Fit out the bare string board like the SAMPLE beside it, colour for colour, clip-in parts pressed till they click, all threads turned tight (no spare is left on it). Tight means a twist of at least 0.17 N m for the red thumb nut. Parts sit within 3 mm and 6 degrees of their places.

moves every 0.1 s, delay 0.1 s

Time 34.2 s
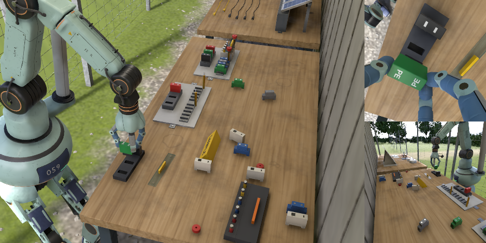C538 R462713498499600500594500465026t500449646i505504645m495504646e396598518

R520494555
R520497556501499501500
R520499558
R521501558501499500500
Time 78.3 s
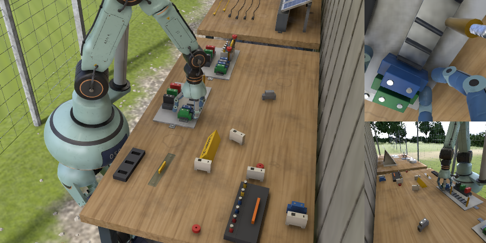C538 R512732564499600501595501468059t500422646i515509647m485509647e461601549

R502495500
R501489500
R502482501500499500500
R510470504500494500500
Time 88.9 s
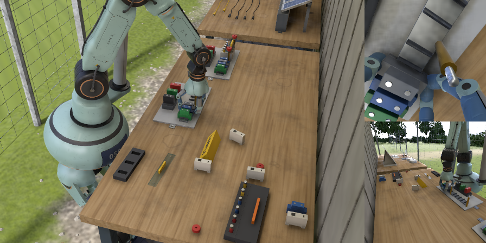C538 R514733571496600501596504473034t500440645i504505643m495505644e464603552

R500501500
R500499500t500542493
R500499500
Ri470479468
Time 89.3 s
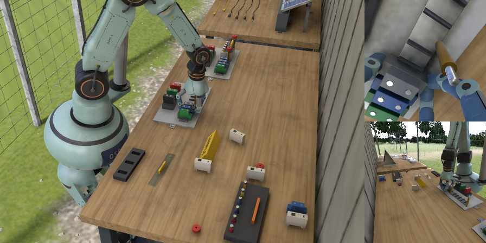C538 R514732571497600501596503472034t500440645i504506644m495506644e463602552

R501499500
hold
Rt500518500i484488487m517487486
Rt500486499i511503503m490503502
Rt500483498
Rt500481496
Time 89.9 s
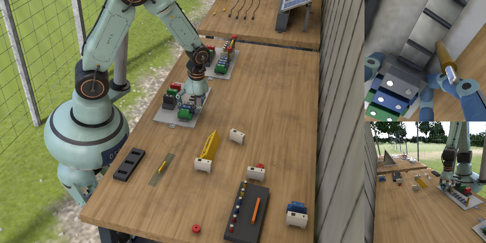C538 R514732571498600500596502472041t500434645i507506645m492506645e463602552

Rt500488498m494503501
Rt500497502m498501501
hold
Rt500503503
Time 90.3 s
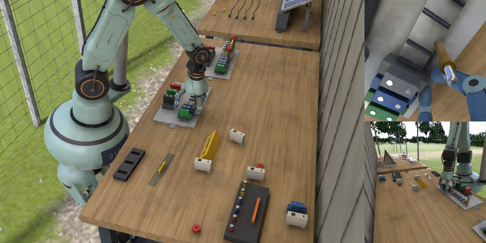C538 R514732571498600500596502472061t500420644i515509647m485509647e463602552

hold
Rt500502501
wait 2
R501498500
R502495500
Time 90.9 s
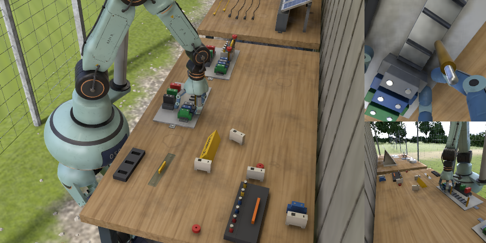C538 R514732571498600500596502472059t500423646i515509647m485509647e463602552

R501490499
R502483498
R506471495
R514463489
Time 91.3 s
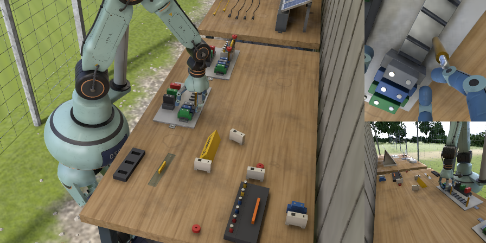C538 R515726570498600500596502472059t500423646i515509647m485509647e458600550

R526468479
R537479470
R543490465
R544496464499499499500
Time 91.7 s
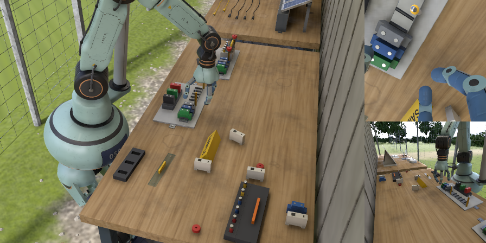C538 R527714560498600501596502472059t500423646i515509647m485509647e460601547

R544497464
R544497465
R544498465
R544498464
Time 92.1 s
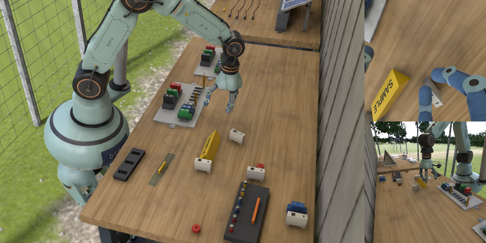C538 R549712542498600501596502473059t500423646i515509647m485509647e473608543

R544497464
R544497464499499498500
R544497464
R543497466
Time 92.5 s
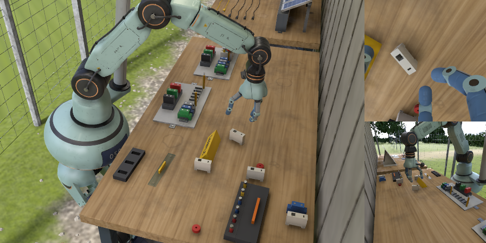C538 R565711527499600500597501474059t500423646i515509647m485509647e486621537

R539498469
R533498474
R523498481
R514499489
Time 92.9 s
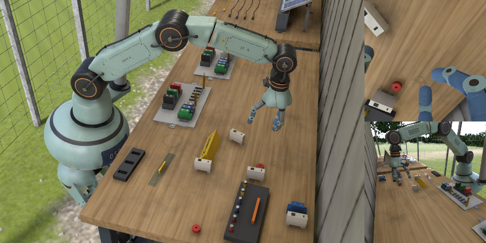C538 R581710514499600500597501474059t500423646i515509647m485509647e498637532

R507499495
hold
hold
hold
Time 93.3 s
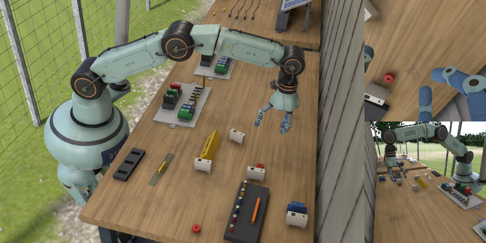C538 R583710512500600500597500474059t500423646i515509647m485509647e499639532

B500498500
B501494500
B503487500
B504481500
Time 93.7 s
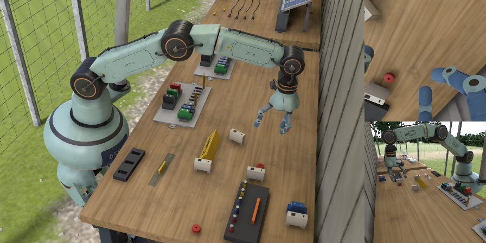C538 R583710511500600500597500474059t500423646i515509647m485509647e498639529

B505475500
B506471500
B507467500
B507466500
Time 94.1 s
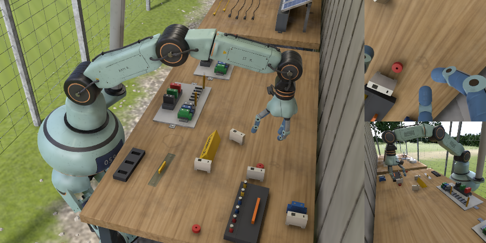C538 R578710500500600500597500474059t500423646i515509647m485509647e493639518

B507466500
B506467500
B506469500
B506473500
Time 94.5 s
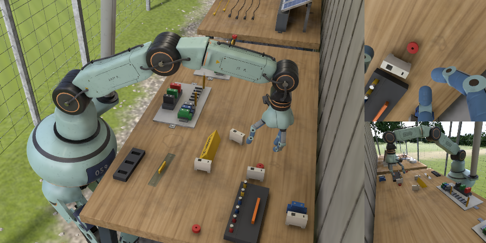C538 R571710485500600500597500474059t500423646i515509647m485509647e487639505

B505479500
B503485500
B502491500
hold
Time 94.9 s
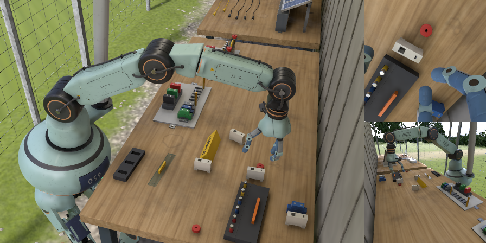C538 R568710478500600500597500474059t500423646i515509647m485509647e484639498

hold
hold
hold
hold
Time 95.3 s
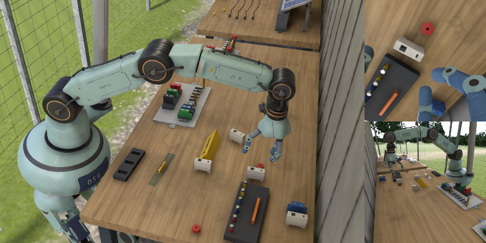C538 R568710478500600500597500474059t500423646i515509647m485509647e484639498

R500505500
R499511500
R499518500
R499521499
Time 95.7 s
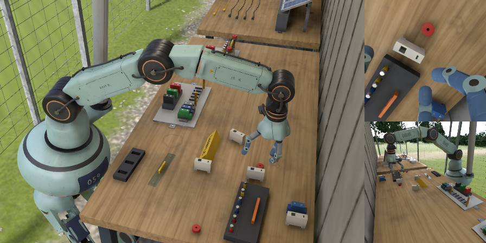C538 R568714478500600500597500474059t500423646i515509647m485509647e484639498

R499518499
R500512500
hold
hold
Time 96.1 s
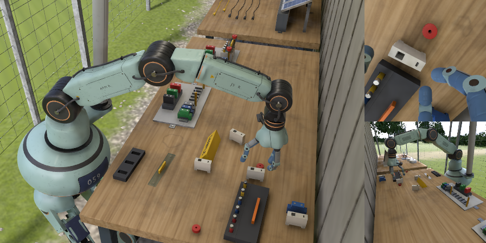C538 R567720478500600500597500474059t500423646i515509647m485509647e484640497

R500500500
hold
R500501500t500498500
R500505500
R500510500t500499500
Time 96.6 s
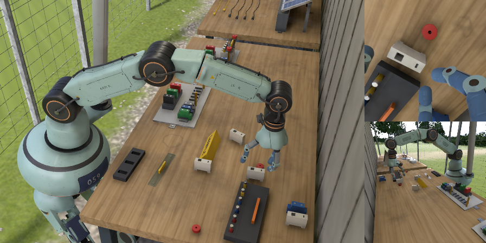C538 R568720478500600500597500474060t500422646i515509647m485509647e485640497

R500517500
R500521500
R500517500
R500511500
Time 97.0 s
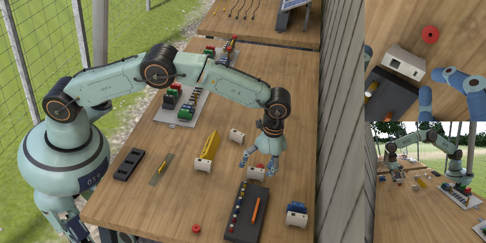C538 R567728478500600500597500474060t500421646i515509647m485509647e486643497

R500506500
hold
hold
hold
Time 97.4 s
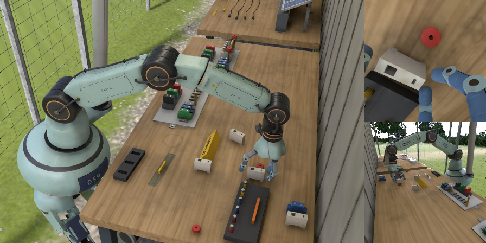C538 R568730478500600500597500474060t500421646i515509647m485509647e486643497

Rt500517501i495497500m505497500
hold
Rt500515500i495497500m505497500
Rt500510499i495497499m505497499
Rt500508499i495497497m505497497
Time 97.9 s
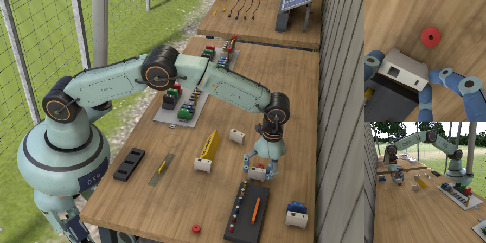C538 R568730478500600500597500474042t500438647i511507647m489507648e486643497

Rt500516500i485491490m515490490
Rt500525499i477485482m523485482
Rt500528497i477483481m523484481
Ri480484483
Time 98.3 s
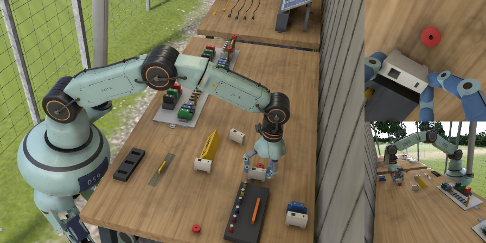C538 R568730478500600500597500474035t500440646i506506644m495506645e486643497

Ri481484484m521485483
R500499500t500527498
R500498500
R500495500
R499489503
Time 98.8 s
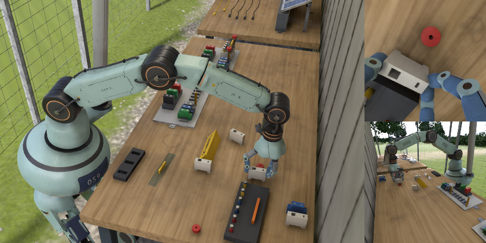C538 R568729478500600500597500474035t500441646i506507645m495506645e486643497

R496484509i482482484
R489481524
R482480540
R477483550
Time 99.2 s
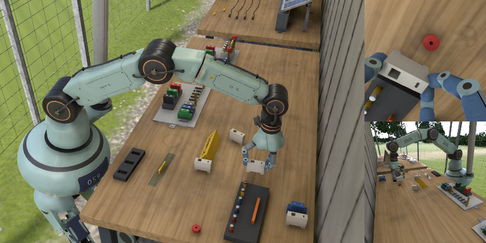C538 R565722485500600500597500474035t500440646i506506645m495506645e481633502

R476486554
R476488556
R475488555
R475488555501500501500
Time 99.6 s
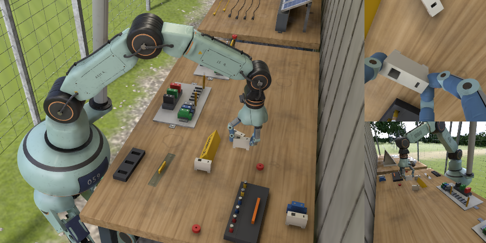C538 R554716509500600499597500474035t500440646i506506645m495506644e472620512

R476488555i483481485
R476488555
R475488555
R475489555501500501500i478485482
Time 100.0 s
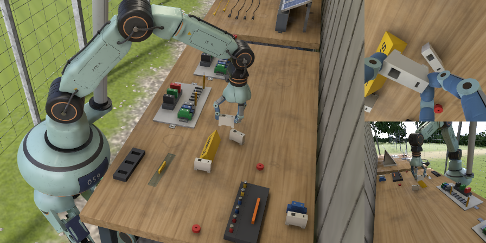C538 R543710537500600499597500474035t500440646i507506645m496506644e465613520

R476489554
R476488555
R475488555500500502500
R475488555
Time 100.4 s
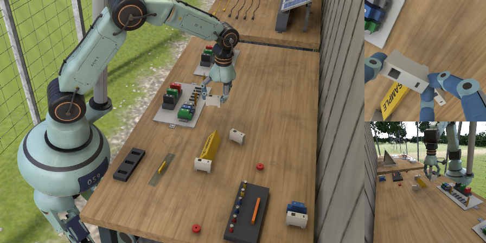C538 R534706558499600499597501474035t500440646i506507645m495506645e459609528

R476489556501500501500
R476494554
R477502551
R483519538
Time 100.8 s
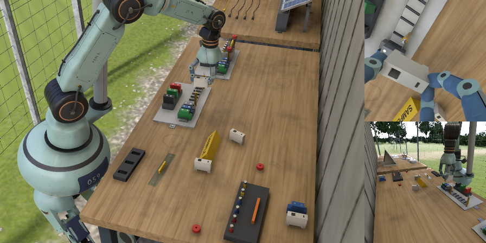C538 R523702582498600499596502474035t500440646i506507645m495506645e457609538

R490532523
R495530510
R499520503
R500510500
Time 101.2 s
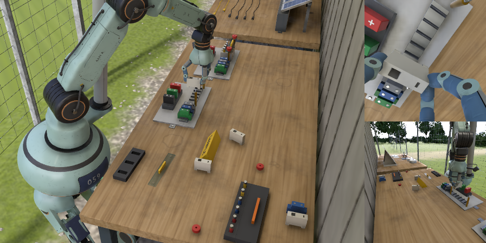C538 R519714591498600499596502474035t500440646i506507645m495506645e460613542

hold
hold
hold
R500506499501501499500
R500512499
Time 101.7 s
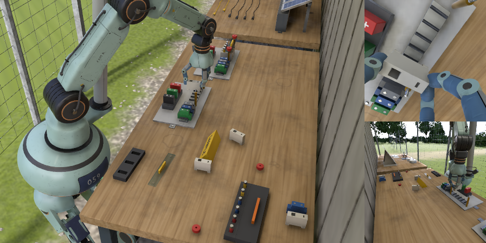C538 R519716591498600500596502474035t500440646i506507645m495506645e460613542

R500514499
R500512499500501500500
R500507500
R500502500
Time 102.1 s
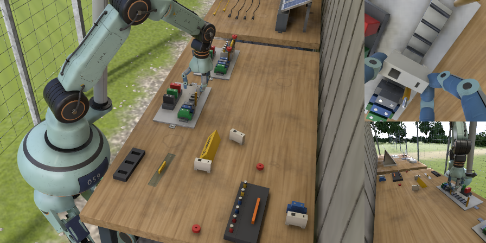C538 R519721591499600501596501472035t500440646i506507645m495506645e462614543

hold
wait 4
R500501500t500537493i470480471m529480471
R500503500t500540492i468479468m531479468
R500506500t500541492i468478467m531479467
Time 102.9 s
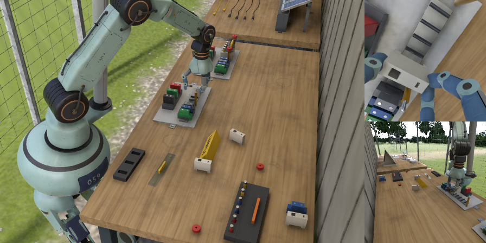C538 R519722591499600501596501472034t500441646i506507645m495507644e462614543

R500507501m531478467
R500507500
R500507500
R500506500
